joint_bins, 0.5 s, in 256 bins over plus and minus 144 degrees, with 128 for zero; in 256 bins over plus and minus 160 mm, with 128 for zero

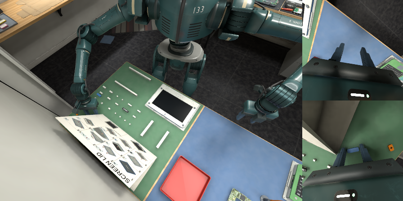R joints 54 56 -74 72 -104 53 -5, 538 -392 17, 27 10 -96, 35 -94 0, 42. L joints 103 84 -114 115 -93 79 -147, 366 400 173, 0 0 -100, -4 100 0, 50. Torso joints 459. Base. Camera 719 87 802, -43 -19 -88, -33 94 -4

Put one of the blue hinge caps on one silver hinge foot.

128 129 128 129 128 129 129 58 128 128 128 128 128 128 128 116 128 128 128 128
